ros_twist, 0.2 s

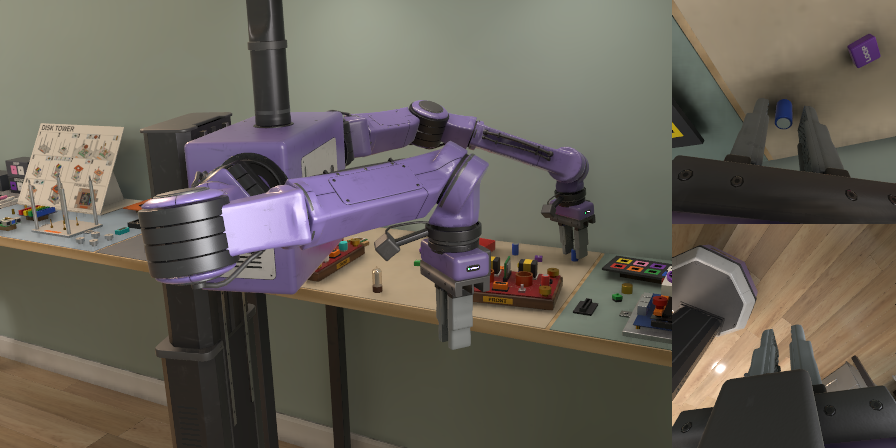R 391 -290 183, 0 0 -100, 59 -81 0, 16. L 568 559 26, 11 10 -99, -70 71 0, 31. Base. Camera 504 -1187 600, -27 92 -28, 96 27 -5

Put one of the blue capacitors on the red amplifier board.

right_twist: {linear: {x: 0.000, y: 0.000, z: 0.000}, angular: {x: 0.00, y: 0.00, z: 0.00}}
right_gripper: {position: 0.016}
left_twist: {linear: {x: 0.000, y: 0.000, z: 0.000}, angular: {x: 0.00, y: 0.00, z: 0.00}}
left_gripper: {position: 0.031}
cmd_vel: {linear: {x: 0.000, y: 0.000}, angular: {z: 0.00}}
